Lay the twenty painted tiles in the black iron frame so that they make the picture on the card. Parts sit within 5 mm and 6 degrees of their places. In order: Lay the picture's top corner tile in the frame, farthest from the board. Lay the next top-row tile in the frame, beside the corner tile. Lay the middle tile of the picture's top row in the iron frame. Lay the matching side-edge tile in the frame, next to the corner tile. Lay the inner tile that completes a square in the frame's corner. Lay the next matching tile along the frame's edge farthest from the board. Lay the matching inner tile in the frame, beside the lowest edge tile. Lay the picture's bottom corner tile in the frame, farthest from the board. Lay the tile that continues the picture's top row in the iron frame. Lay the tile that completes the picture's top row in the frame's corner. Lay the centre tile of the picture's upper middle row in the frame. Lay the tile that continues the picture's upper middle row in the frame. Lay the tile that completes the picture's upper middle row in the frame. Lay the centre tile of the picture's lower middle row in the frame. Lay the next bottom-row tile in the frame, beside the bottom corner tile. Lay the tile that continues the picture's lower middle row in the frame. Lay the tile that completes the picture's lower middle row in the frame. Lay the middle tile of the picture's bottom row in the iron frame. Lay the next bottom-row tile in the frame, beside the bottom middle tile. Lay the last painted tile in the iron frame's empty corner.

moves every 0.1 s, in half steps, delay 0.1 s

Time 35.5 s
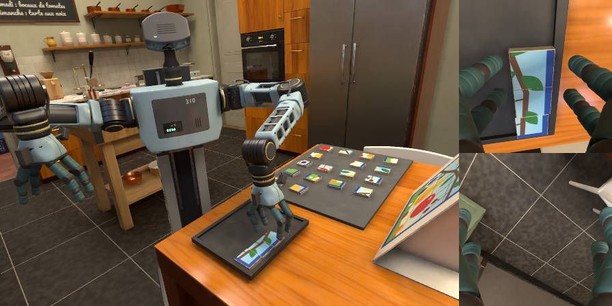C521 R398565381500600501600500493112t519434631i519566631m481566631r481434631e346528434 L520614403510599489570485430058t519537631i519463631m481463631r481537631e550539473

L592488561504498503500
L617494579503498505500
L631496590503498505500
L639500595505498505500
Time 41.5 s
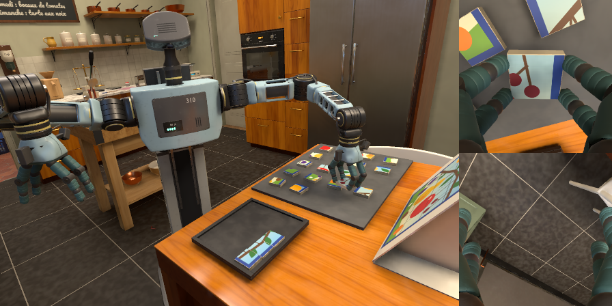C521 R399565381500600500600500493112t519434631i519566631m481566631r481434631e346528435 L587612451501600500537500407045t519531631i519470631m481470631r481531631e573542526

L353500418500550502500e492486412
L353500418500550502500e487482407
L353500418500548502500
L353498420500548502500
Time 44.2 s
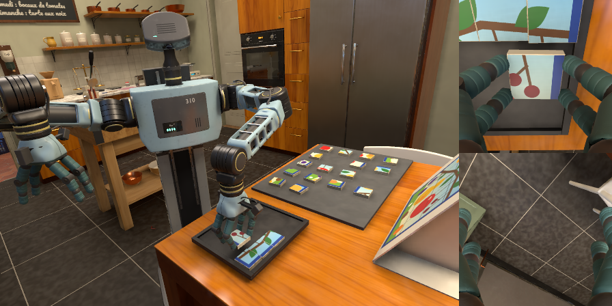C521 R398565381500600501600500493112t519434631i519566631m481566631r481434631e346528435 L495615397500600500429500430045t519531631i519470631m481470631r481531631e533543462

hold
L501514504500500498500
L501528504
L502536502
L502534500
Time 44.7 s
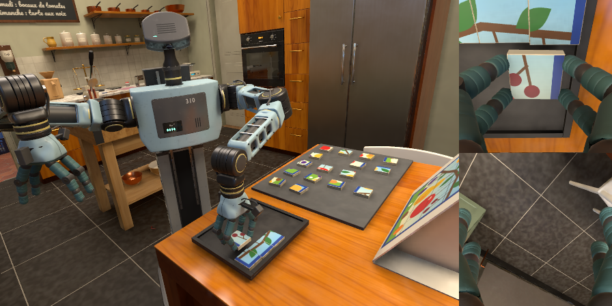C521 R398565381500600501600500493112t519434631i519566631m481566631r481434631e346528435 L495617397500600500429500430045t519531631i519470631m481470631r481531631e533544462

L504524501
L502516502t500494499i500509498m500509498r500491498
L502506502498500502500t500498500i500503500m500503500r500497500
L502498502495500505500t500501500i500499500m500499500r500501500
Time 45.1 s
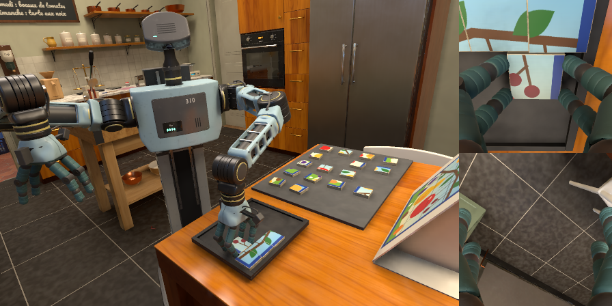C521 R398565381500600501600500493112t519434631i519566631m481566631r481434631e346528435 L495621397501600500429501430045t519531631i519470631m481470631r481531631e532546461

L503492505486500514500t500503500i500497500m500497500r500503500
L503486505480500521500t500504500i500496500m500496500r500504500
L497488495481500519500
L484492483
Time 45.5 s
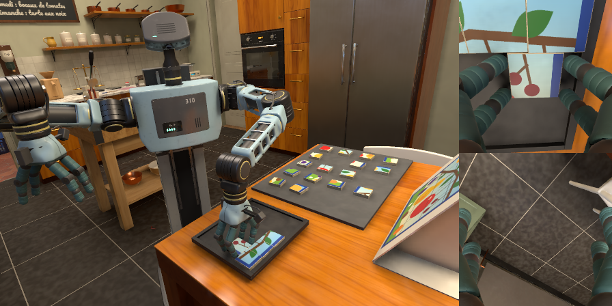C521 R398565381500600501600500493112t519434631i519566631m481566631r481434631e346528435 L495621397495600495429493430050t519533631i519467631m481467631r481533631e537546463

L479496478
L479498478
L486498488
hold
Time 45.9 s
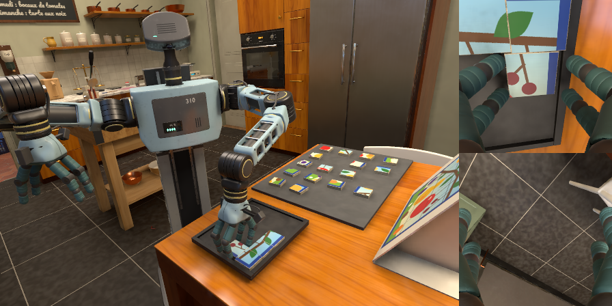C521 R398565381500600501600500493112t519434631i519566631m481566631r481434631e346528435 L493620394490599490430486430054t519535631i519465631m481465631r481535631e536547463

hold
hold
hold
hold
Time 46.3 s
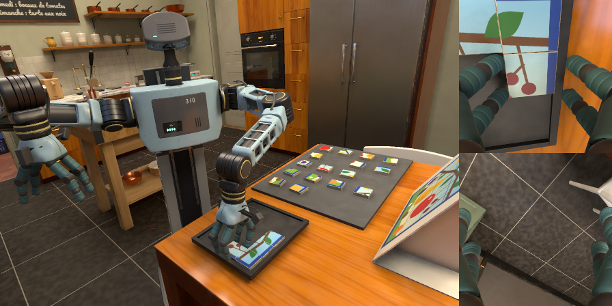C521 R398565381500600500600500493112t519434631i519566631m481566631r481434631e346528435 L492620393490599489430486430055t519535631i519464631m481464631r481535631e535547463

hold
L503484505t500502500i500498500m500498500r500503500
L507470509
L508456511t500502500
L513454518r500501500
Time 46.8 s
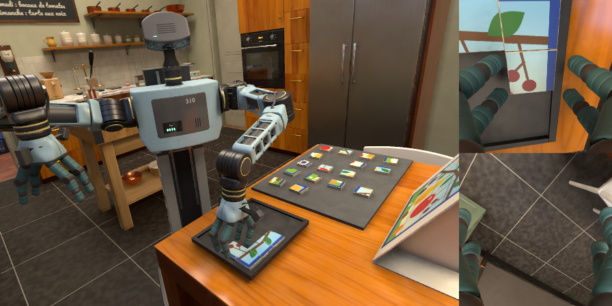C521 R398565381500600501600500493112t519434631i519566631m481566631r481434631e346528435 L492618393490599489430485430058t519537631i519463631m481463631r481537631e536546463

L527464535502500500500
L546478554
L570490582502500498500
L591496604505500497500e593476578
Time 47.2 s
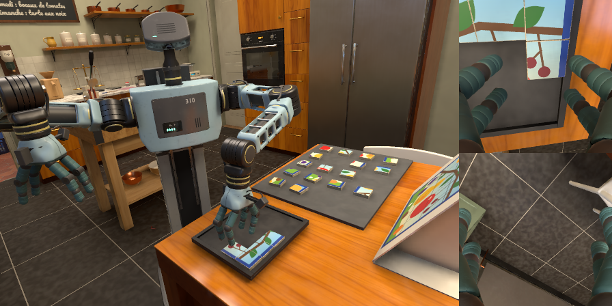C521 R398565381500600501600500493112t519434631i519566631m481566631r481434631e346528435 L497612398490599489430486430059t519537631i519463631m481463631r481537631e542543467

L602498620
L607500626507498497500
L607500628
L609500629507498497500
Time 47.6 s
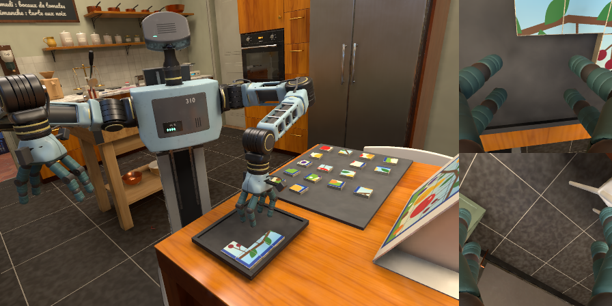C521 R398565381500600501600500493112t519434631i519566631m481566631r481434631e346528435 L512612416492599490430487430059t519537631i519462631m481463631r481537631e557539481

L609500629507498497500
L609500629507498497500
L609500629
L609502631507498497500
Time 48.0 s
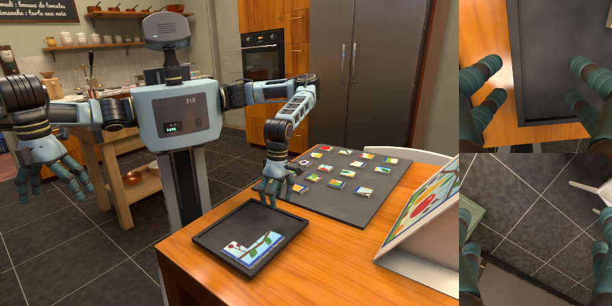C521 R399565381500600501600500493112t519434631i519566631m481566631r481434631e346528435 L530612436493599492431490429059t519537631i519462631m481463631r481537631e569539502

L609502631
L607500628507498497500
L607500628507498495500
L607500628
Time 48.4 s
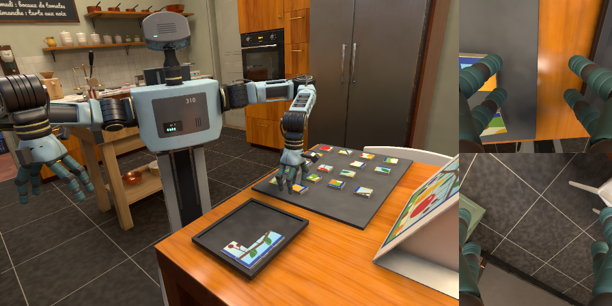C521 R399565381500600501600500493112t519434631i519566631m481566631r481434631e346528435 L547612456494600494431492428059t519537631i519462631m481463631r481537631e573543528

L609502629507498495500
L609502629e447532631
L609502631507498495500
L607500628
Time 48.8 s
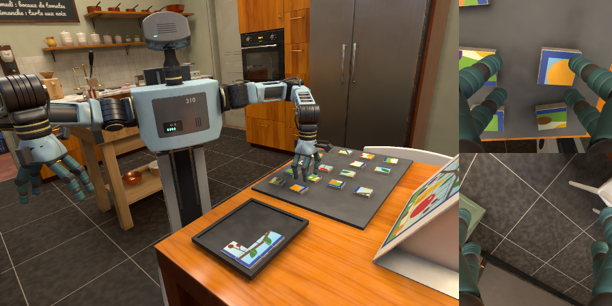C521 R399565381500600501600500493112t519434631i519566631m481566631r481434631e346528434 L564612476496600496432494427059t519537631i519462631m481463631r481537631e567547552

L607502630507498497500
L605504626e441518576
L595510614507498495500
L580516598
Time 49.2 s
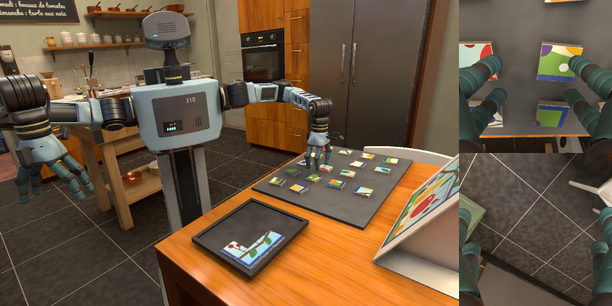C521 R399565382500600501600500493112t519434631i519566631m481566631r481434631e346527434 L580612495497600498432496427059t519537631i519462631m481463631r481537631e557551567

L559516572
L541512549
L522508530503500496500
L510504516
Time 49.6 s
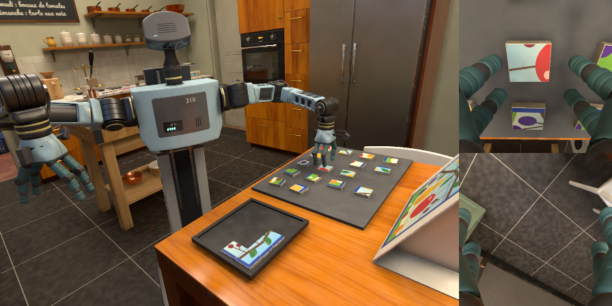C521 R399565382500600500600500493112t519434631i519566631m481566631r481434631e347527434 L590615507499600499433499426059t519537631i519462631m481463631r481537631e552552573

hold
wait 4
L498498500
L496498499
hold
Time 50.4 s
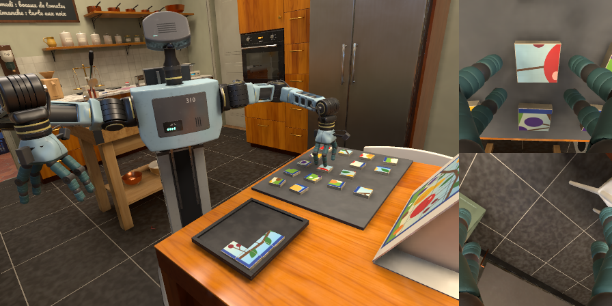C521 R399565381500600500600500493112t519434631i519566631m481566631r481434631e347527434 L590615508500600500433500426059t519537631i519462631m481463631r481537631e551551573

hold
L498500502
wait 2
L498520502
L498538500500498500500t500496500i500504500m500504500r500496500e503508496
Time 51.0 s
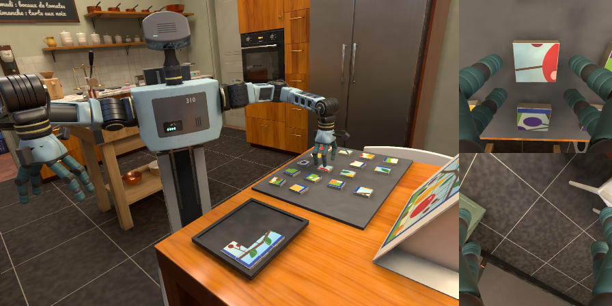C521 R399565381500600500600500493112t519434631i519566631m481566631r481434631e347527434 L590615508500600500433500426059t519537631i519462631m481463631r481537631e551551573

L498546500i500505500m500506500r500494500
L500538500t500496500m500504500r500496500
L500526502t500495500i500505500m500505500r500495500
L498514502t500498500i500503500m500503500r500497500
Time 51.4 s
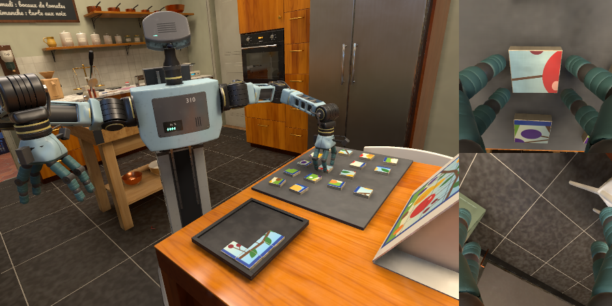C521 R399565381500600500600500493112t519434631i519566631m481566631r481434631e347527434 L590621507500600500433500426051t519534631i519466631m481467631r481533631e552552572

L498506502t500495500i500508499m500508499r500492499
Lt500492498i500513497m500513497r500487497
Lt500491498i500514497m500514497r500486497
Lm500514497
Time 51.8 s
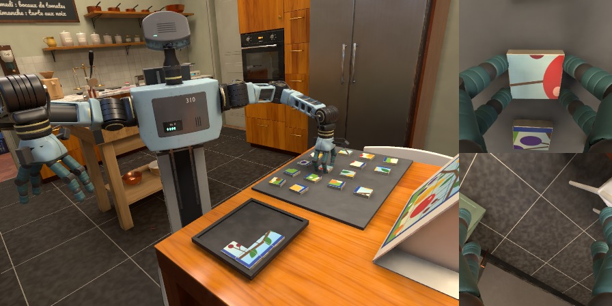C521 R399565381500600500600500493112t519434631i519566631m481566631r481434631e347527434 L590623507500600500433500426045t519530631i519469631m481469631r481530631e552552572

Lt500493499i500512498r500488498
hold
L500498502
L500486502
L498470502
L496452499500502500500
L489442492500504500500
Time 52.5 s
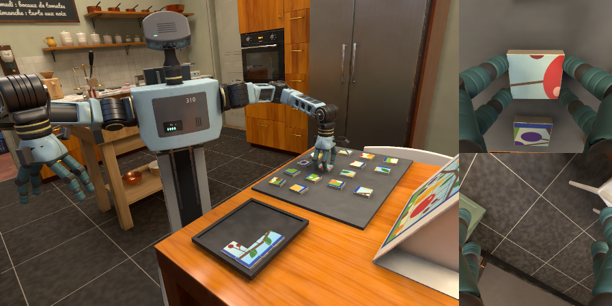C521 R399565381500600500600500493112t519434631i519566631m481566631r481434631e347527434 L590620507500600500433500426045t519530631i519469631m481469631r481530631e552552572

L474448474500512500500
L455462452500522500500e517498482
L431478424500534500500e532496467
L410490403500544500500e545496448
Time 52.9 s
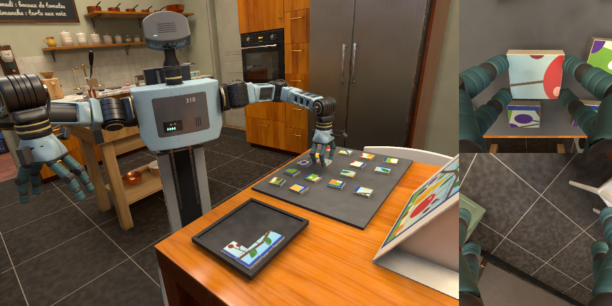C521 R399565382500600500600500493112t519434631i519566631m481566631r481434631e347527434 L586613503500600500428500431045t519530631i519469631m481469631r481530631e552551572

L396496388500550502500e558486430
L389498383500552502500e563484413
L387498381498552502500
L387498381498554502500
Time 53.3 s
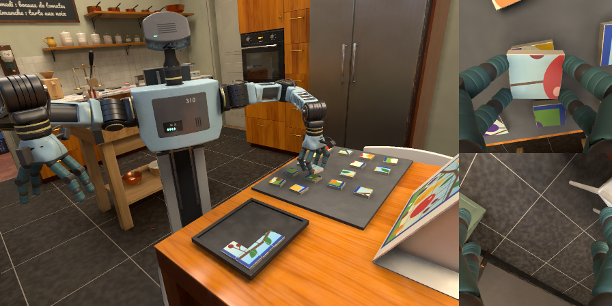C521 R399565381500600500600500493112t519434631i519566631m481566631r481434631e347528434 L570612485500600501412501452045t519530631i519469631m481469631r481530631e561550562

L387498381498554502500
L386498378498554502500
L386498378498554502500
L384498378498554502500
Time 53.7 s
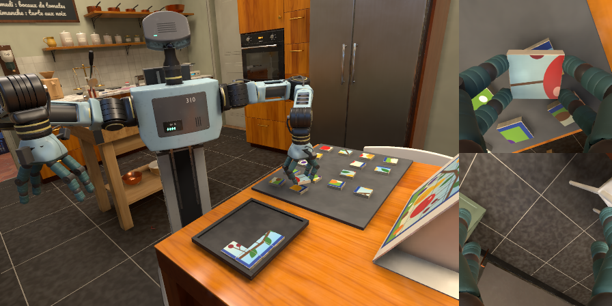C521 R399565381500600500600500493112t519434631i519566631m481566631r481434631e346527434 L553612466500600501402501480045t519530631i519469631m481470631r481530631e570545542

L386498378498554502500
L384498378498554502500e483474329
L386498378498554502500e464478330
L386498378498554502500e449482338
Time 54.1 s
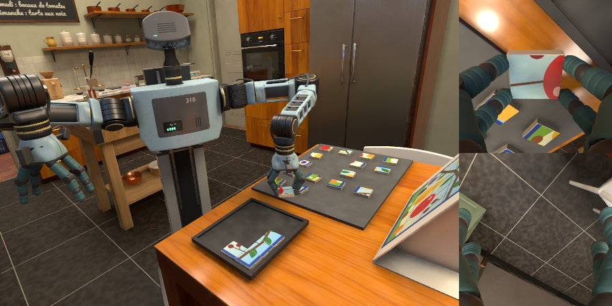C521 R399565381500600500600500493112t519434631i519566631m481566631r481434631e346527435 L536612446500600501400500509045t519530631i519469631m481470631r481530631e572541515

L386498378498554502500
L386498377498554502500
L386500377498554502500
L388500379496554501500
